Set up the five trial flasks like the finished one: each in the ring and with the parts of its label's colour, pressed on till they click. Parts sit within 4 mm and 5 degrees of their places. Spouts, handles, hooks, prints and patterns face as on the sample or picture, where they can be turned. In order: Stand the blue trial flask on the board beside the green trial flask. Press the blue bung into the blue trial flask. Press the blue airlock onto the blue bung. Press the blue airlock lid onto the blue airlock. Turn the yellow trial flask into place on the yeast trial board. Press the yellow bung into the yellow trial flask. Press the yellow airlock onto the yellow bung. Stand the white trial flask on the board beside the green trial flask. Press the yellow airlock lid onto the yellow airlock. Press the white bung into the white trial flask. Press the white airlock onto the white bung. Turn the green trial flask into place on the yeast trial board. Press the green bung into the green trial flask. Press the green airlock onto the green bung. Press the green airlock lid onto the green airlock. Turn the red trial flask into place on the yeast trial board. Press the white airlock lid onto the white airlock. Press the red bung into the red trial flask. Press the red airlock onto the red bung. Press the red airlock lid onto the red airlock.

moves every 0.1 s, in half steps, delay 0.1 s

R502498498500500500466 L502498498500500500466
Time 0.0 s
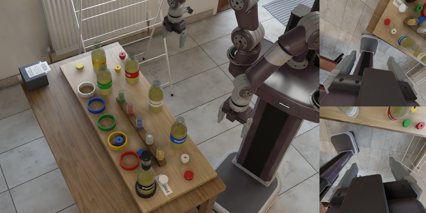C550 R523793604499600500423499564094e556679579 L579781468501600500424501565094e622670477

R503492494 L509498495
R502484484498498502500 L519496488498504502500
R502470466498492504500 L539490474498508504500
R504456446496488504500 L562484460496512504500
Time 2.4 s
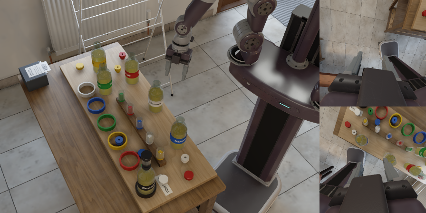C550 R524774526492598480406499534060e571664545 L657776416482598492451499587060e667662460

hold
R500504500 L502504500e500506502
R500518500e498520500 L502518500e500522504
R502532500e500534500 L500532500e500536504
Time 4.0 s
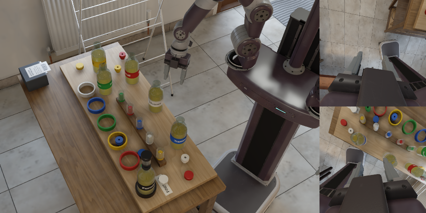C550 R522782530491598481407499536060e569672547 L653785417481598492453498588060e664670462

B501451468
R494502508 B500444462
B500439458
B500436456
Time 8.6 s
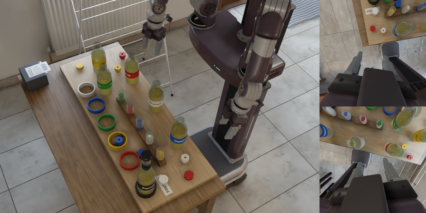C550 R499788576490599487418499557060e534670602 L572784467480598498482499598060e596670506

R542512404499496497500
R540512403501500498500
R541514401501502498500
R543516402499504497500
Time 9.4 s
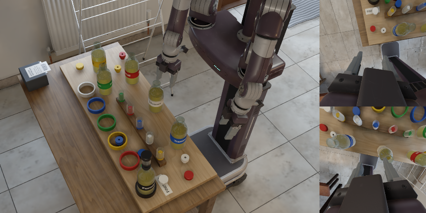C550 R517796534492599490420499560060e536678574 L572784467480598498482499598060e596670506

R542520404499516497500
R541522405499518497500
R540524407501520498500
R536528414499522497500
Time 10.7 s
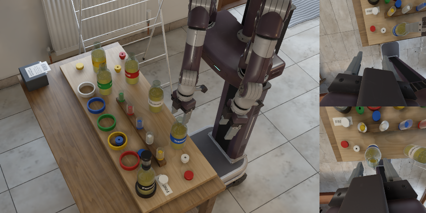C550 R532808498493600494438500579060e544699548 L572784467480598498482499598060e596670506

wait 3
R501498505
R501496505
hold
R501498503
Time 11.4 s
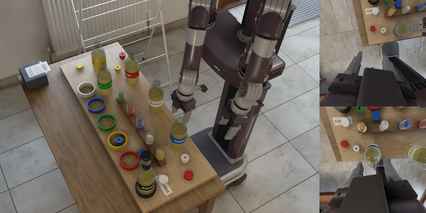C550 R532808499493600494438500579060e544698548 L572784467480598498482499598060e596670506

hold
R501500503
R501506503498500499500
R503518502498498499500
R503534502
R502544504497498501500
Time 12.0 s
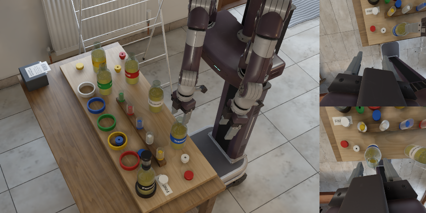C550 R533810499494600494438501578060e544700548 L572784467480598498482499598060e596670506

R501536503
R501522503
R501510503
R501504503
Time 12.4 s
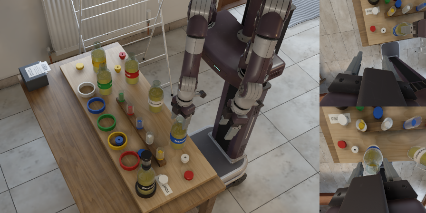C550 R533818499493600493437501578060e543705545 L572784467480598498482499598060e596670506

hold
hold
R501498503500500500460
R501498503500500500460
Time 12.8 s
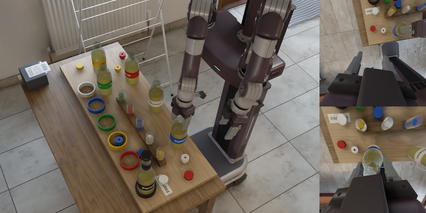C550 R533818499493600493437502578060e543705545 L572784467480598498482499598060e596670506

R501498503500500500460
R501498503500500500490
R501498503500500500490
R501498503498500499490
hold
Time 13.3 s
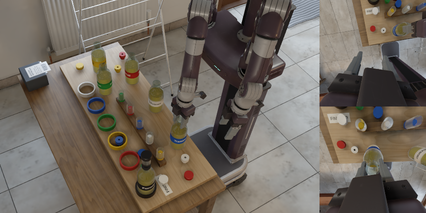C550 R533818499493600493437501578037e543705545 L572784467480598498482499598060e596670506

hold
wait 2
R501484503
R501464503500498500500
R497432501500490500500
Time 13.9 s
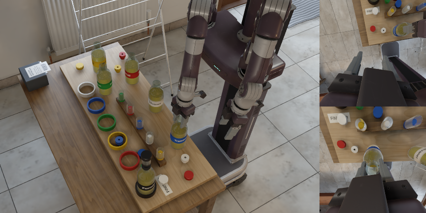C550 R533817499494600493437502578037e543705545 L572784467480598498482499598060e596670506

R495404504498484499500
R489390507498482499500
R479390508499484502500
R458396507499488502500
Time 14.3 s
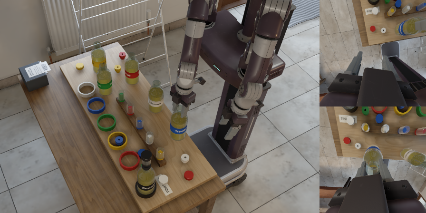C550 R531798500495600492429501570037e543693552 L572784467480598498482499598060e596670506

R438410509500492500500
R417442513
R399474516499502502500
R393500519499504502500
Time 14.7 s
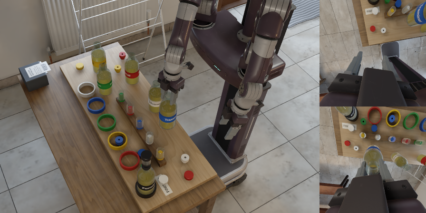C550 R516783501495600492425501567037e538685560 L572784467480598498482499598060e596670506

R395514523
R399522528500502500500
R398522534
R399520539499502502500
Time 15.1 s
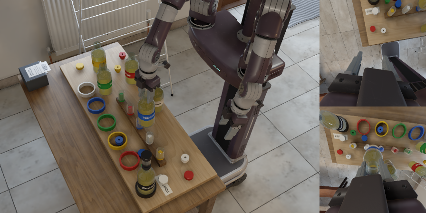C550 R493787506495600493427501568037e526690560 L572784467480598498482499598060e596670506

R400520545499504502500
R404522550
R408522556
R412522561
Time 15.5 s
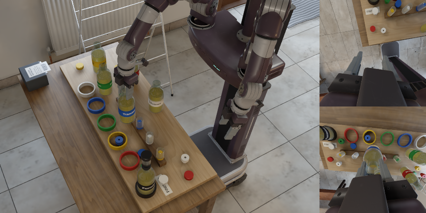C550 R471793515494600492428501569037e514696563 L572784467480598498482499598060e596670506

R414520565
R417520571499502502500
R420520575
R424522580500502500500
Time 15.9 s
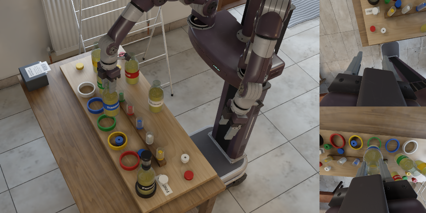C550 R453799529494599492428501570037e502702569 L572784467480598498482499598060e596670506

R426520579
R431522575
R440522569
R460518546
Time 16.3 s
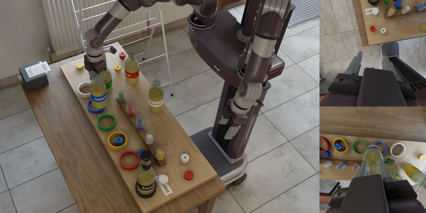C550 R437805545494600492428501570037e492709577 L572784467480598498482499598060e596670506

R480512525
R494504510
R500498504500498500500
hold
